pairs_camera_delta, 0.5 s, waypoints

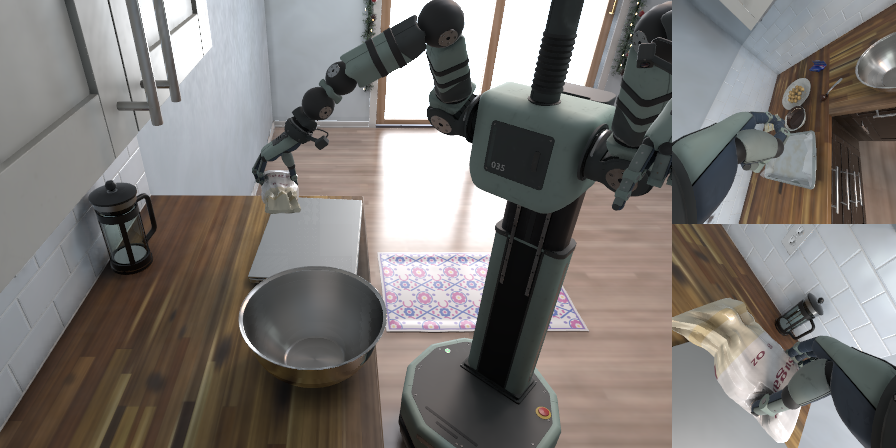R -135 -95 1126, -2 84 54, -99 7 -14, 57, tips 13 -1 106, 17 67 105, 4 71 105, -10 71 102. L 358 -38 570, 0 83 55, 71 -39 59, 0, tips 28 -66 79, 24 -93 102, 4 -34 54, -8 -31 50. Camera 734, 0 -84 -55

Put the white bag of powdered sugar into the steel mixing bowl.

R: position x=+26 y=+67 z=-103 rotation rx=-1.4 ry=-11.6 rz=-4.8 grip=-17 thumb thumb_x=+0 thumb_y=+16 thumb_z=+0 index index_x=+0 index_y=-9 index_z=-1 middle middle_x=+0 middle_y=-6 middle_z=-1 ring ring_x=+0 ring_y=-2 ring_z=+0 | L: position x=-1 y=+1 z=+0 thumb thumb_x=+0 thumb_y=-1 thumb_z=+0 index index_x=+0 index_y=-1 index_z=+0 middle middle_x=+0 middle_y=+0 middle_z=+0 ring ring_x=+0 ring_y=+0 ring_z=+0
